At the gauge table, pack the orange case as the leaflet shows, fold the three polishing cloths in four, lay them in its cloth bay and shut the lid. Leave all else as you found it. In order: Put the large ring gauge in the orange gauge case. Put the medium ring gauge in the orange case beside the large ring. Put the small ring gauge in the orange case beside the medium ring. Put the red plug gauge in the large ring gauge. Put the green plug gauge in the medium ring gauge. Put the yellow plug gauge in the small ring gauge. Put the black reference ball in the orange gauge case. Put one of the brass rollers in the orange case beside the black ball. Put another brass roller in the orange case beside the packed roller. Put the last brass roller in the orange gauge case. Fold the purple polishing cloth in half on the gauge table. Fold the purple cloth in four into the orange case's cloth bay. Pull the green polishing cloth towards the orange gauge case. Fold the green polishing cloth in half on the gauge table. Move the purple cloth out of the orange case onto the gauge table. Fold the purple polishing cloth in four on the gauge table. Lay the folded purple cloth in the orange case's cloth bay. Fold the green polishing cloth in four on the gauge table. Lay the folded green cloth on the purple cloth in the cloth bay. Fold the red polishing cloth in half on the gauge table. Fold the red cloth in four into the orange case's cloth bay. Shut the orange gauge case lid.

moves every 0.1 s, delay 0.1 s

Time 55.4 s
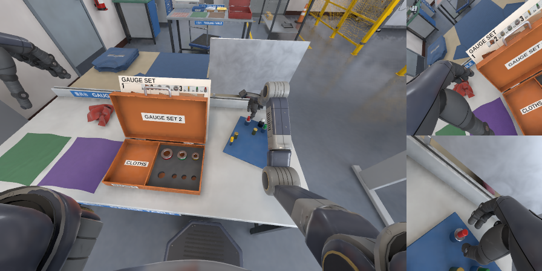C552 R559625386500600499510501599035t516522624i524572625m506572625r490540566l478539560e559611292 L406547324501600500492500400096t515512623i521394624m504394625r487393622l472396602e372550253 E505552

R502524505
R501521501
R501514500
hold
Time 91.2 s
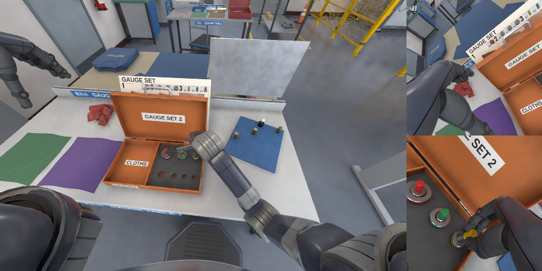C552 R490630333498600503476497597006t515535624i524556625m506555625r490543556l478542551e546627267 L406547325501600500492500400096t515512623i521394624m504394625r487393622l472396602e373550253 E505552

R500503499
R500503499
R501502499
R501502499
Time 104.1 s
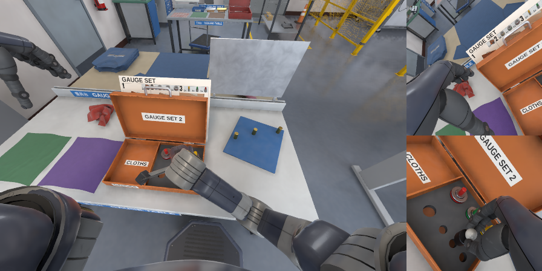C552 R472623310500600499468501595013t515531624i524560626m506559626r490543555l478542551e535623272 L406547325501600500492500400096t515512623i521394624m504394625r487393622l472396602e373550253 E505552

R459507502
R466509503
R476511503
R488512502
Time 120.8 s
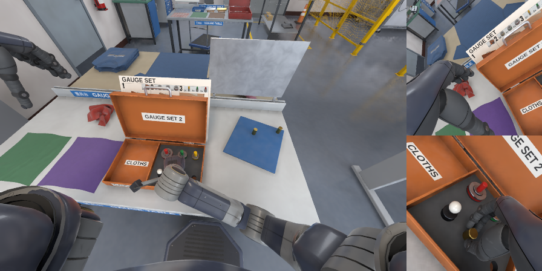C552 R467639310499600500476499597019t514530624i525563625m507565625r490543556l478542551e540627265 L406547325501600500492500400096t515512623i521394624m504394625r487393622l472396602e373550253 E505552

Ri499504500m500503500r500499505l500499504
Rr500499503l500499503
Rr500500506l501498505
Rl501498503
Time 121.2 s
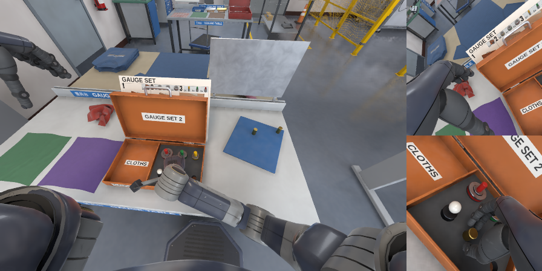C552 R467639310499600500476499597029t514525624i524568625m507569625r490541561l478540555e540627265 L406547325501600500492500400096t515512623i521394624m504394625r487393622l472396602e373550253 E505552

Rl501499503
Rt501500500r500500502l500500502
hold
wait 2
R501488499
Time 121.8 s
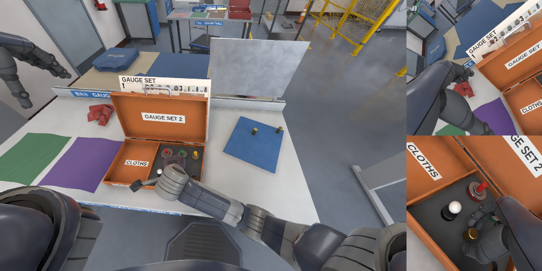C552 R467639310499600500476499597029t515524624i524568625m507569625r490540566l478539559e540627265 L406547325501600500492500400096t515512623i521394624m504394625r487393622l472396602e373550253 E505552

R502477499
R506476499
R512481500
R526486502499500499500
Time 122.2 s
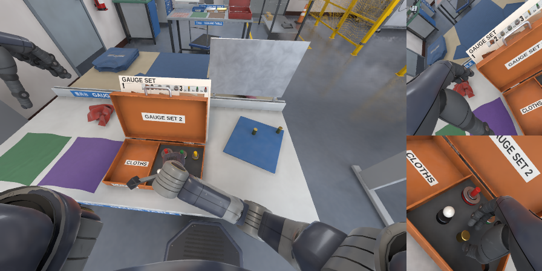C552 R469631310499600500476499597029t515524624i524568625m507569625r490540566l478539559e538626268 L406547325501600500492500400096t515512623i521394624m504394625r487393622l472396602e373550253 E505552

R539490503
R548494505
R551496507500501499500
R548498508
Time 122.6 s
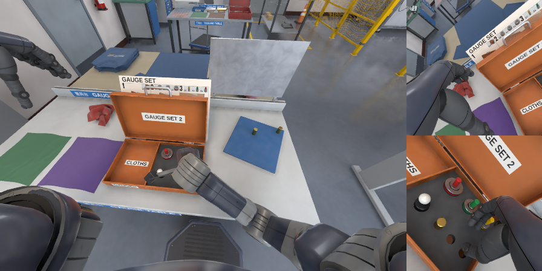C552 R484628312499600500477500597029t515524624i524568625m507569625r490540566l478539559e544628264 L406547325501600500492500400096t515512623i521394624m504394625r487393622l472396602e373550253 E505552

R543499510500501499500
R539499513500501500500
R537499515500501500500
R537500517
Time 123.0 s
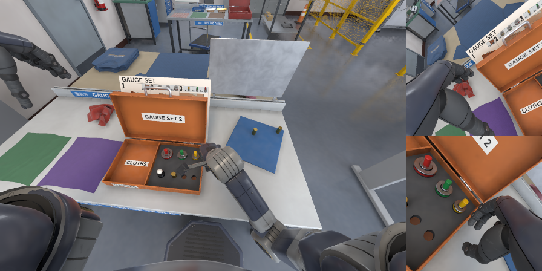C552 R503627317500600499478501598029t515524624i524568625m507569625r490540566l478539559e551631256 L406547325501600500492500400096t515512623i521394624m504394625r487393622l472396602e373550253 E505552

R537500520501501500500
R537500522500502500500
R536499523500502500500
R535499524
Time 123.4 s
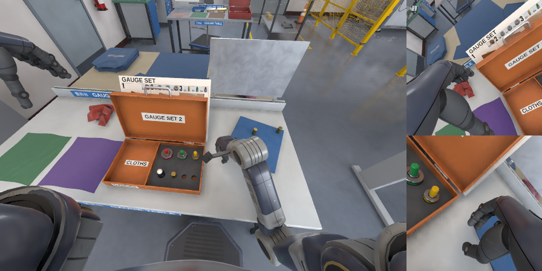C552 R519627326500600499480501598029t515524624i524568625m507569625r490540566l478539559e553631254 L406547325501600500492500400096t515512623i521394624m504394625r487393622l472396602e373550253 E505552

R535500526501501499500
R534499526501502500500
R533499526500502500500
R532499527
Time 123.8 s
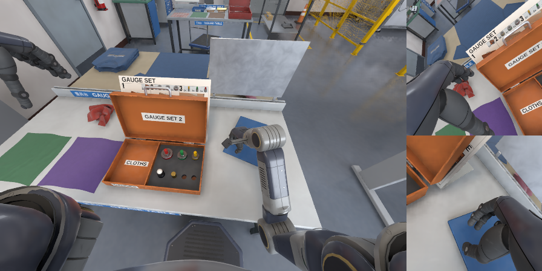C552 R534627337500600500482500598029t515524624i524568625m507569625r490540566l478539559e555630259 L406547325501600500492500400096t515512623i521394624m504394625r487393622l472396602e372550253 E505552

R532500528
R534501530501501500500
R536501532e514490521
R536502534501501500500
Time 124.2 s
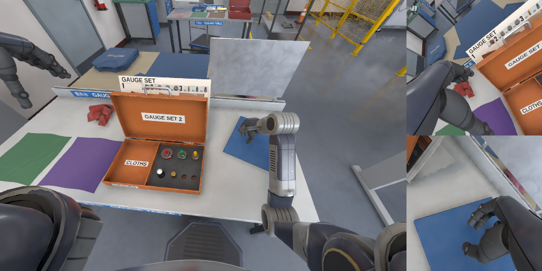C552 R549627350500600499483501599029t515524624i524568625m507569625r490540566l478539559e558627268 L406547325501600500492500400096t515512623i521394624m504394625r487393622l472396602e372550253 E505552

R533504534
R527505529500501500500
R519507523
R511513515
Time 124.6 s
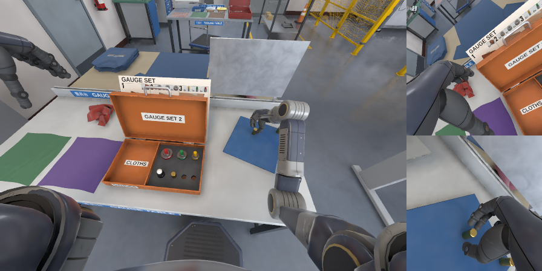C552 R562629365500600499484501599029t515524624i524568625m507569625r490540566l478539560e564621277 L406547325501600500492500400096t515512623i521394624m504394625r487393622l472396602e372550253 E505552

R504519507
R501520502
R500517501
R500510500
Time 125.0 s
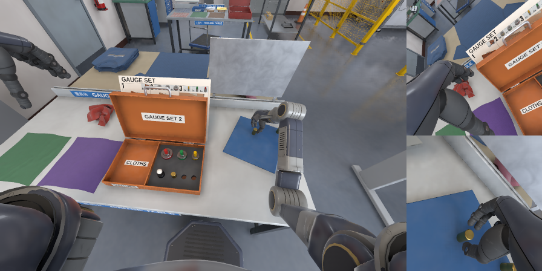C552 R566636370500600499484501599029t515524624i524568625m507569625r490540566l478539560e564621278 L406547325501600500492500400096t515512623i521394624m504394625r487393622l472396602e372550253 E505552

hold
hold
hold
R501499498t500505500i500495500m500496500
hold
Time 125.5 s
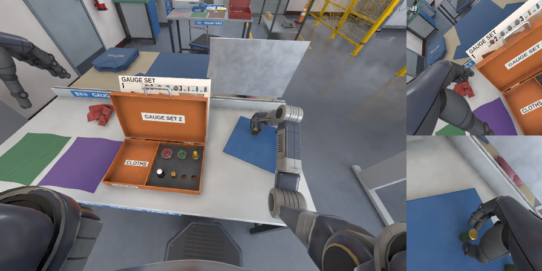C552 R565639370500600499484501599029t515524624i524568625m507569625r490540566l478539560e564621277 L406547325501600500492500400096t515512623i521394624m504394625r487393622l472396602e372550253 E505552

Rt500505500i500495500m500496500
Rt500505500i500495500m500496500
R501500499t500504500i500495500m500496500
Rt500504500i500495500m500496500
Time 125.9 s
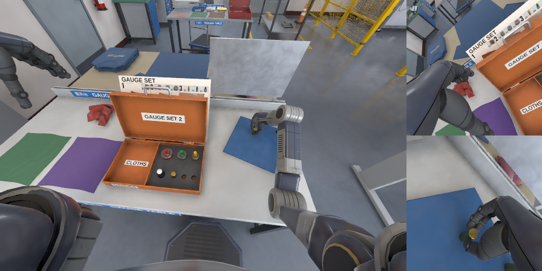C552 R565639370500600499484501599016t515531625i524561626m507563625r490540566l478539560e564622277 L406547325501600500492500400096t515512623i521394624m504394625r487393622l472396602e372550253 E505552

Rt499500500i500499500m500496501
Rm500498500
Rt500506498i499496499m500499499
Rt501512497i499494498m500498498r500500497l501500497
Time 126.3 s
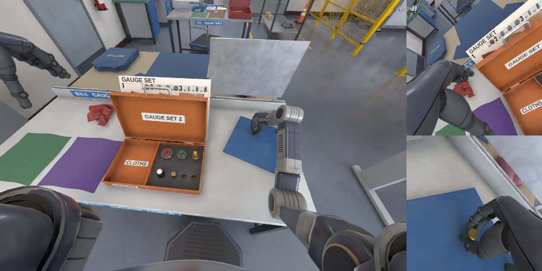C552 R566639370500600499484501599015t515530625i524561626m507560626r490540566l478539560e564622277 L406547325501600500492500400096t515512623i521394624m504394625r487393622l472396602e372550253 E505552

hold
Rm499496498r500500497
Rr500500497l501500498
Rr500500497l501501498
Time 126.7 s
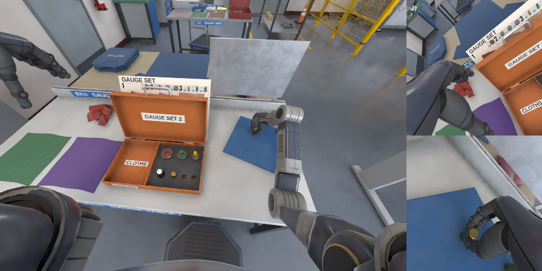C552 R566639370500600499484501599013t515533624i524560625m506561625r490540563l479539557e564622276 L406547325501600500492500400096t515512623i521394624m504394625r487393622l472396602e372550253 E505552

Rl501500498
Rt502509498r500500497l500500498
hold
Rr500501497l500500498
hold
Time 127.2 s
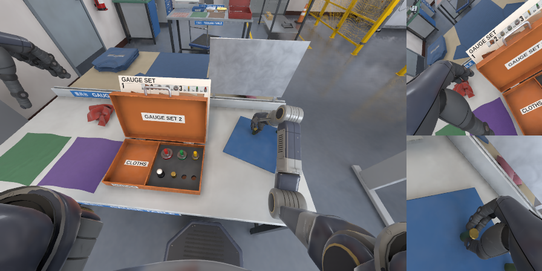C552 R566639370500600499484501599013t515533625i524560625m506561625r490540559l479540554e564622276 L406547325501600500492500400096t515512623i521394624m504394625r487393622l472396602e372550253 E505552

hold
Rt501509497r499501498l500501499
hold
hold
hold
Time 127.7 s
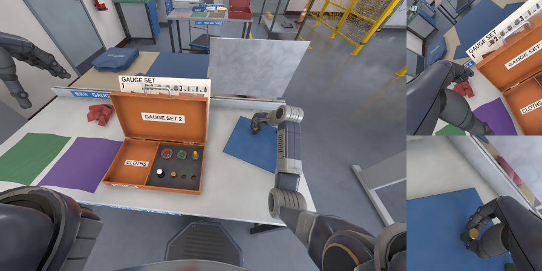C552 R566639370500600499484501599013t515533624i524560625m506561625r490542556l479541552e564622276 L406547325501600500492500400096t515512623i521394624m504394625r487393622l472396602e372550253 E505552

R500487498r500502499l500501499
R500476497
R499473496
R496477491t501510497i499494498
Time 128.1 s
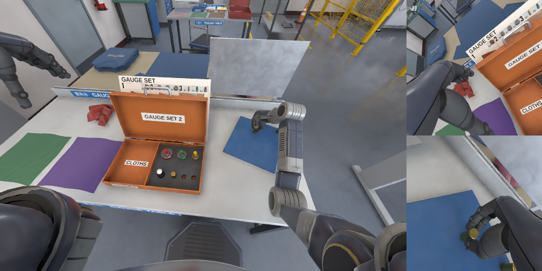C552 R565634370500600499484501599013t515533624i524560625m506561625r490543556l478541551e564621278 L406547325501600500492500400096t515512623i521394624m504394625r487393622l472396602e372550253 E505552

R489482484t501511497i499493498m500495498
R481488476501499500500t501513496i498492498
R473492469
R467494465500499500500
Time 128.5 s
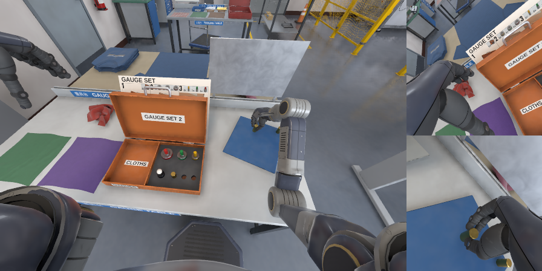C552 R560626363500600500484500599012t515533624i524559626m506561625r490543555l478542551e563622277 L406547325501600500492500400096t515512623i521394624m504394625r487393622l472396602e372550253 E505552

R465496463
R465497464500498500500
R467498466
R469499468
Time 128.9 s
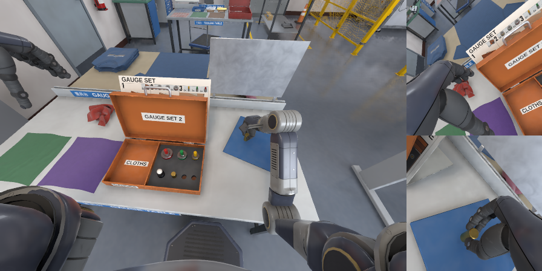C552 R545624348501600501482499598012t515533624i524559626m506561625r490543555l478542551e558627267 L406547325501600500492500400096t515512623i521394624m504394625r487393622l472396602e372550253 E505552

R470499469499499501500
R470500469
R470500469500499500500
R470499469500499500500
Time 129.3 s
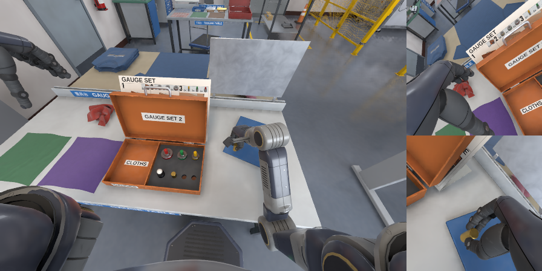C552 R531624334500600501481499598012t515533624i524559626m506561625r490543555l478542551e555630259 L406547325501600500492500400096t515512623i521394624m504394625r487393622l472396602e372550253 E505552

R470499470
R469500472499499500500
R469500475499498500500
R468499477
